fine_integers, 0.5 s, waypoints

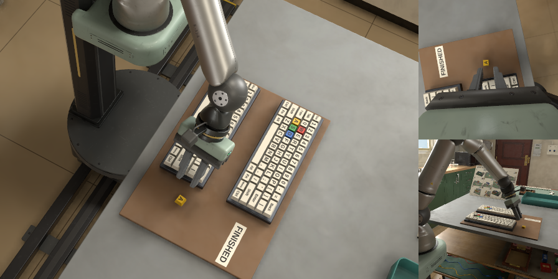R 386 -399 920, -6 -48 -88, -99 12 0, 24. Camera 594 -966 2166, -15 47 -87, 88 46 10
38613,-39893,92026,18064,-20424,4659,2400

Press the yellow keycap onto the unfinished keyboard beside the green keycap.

38823,-43170,90787,17912,-20552,4621,2400
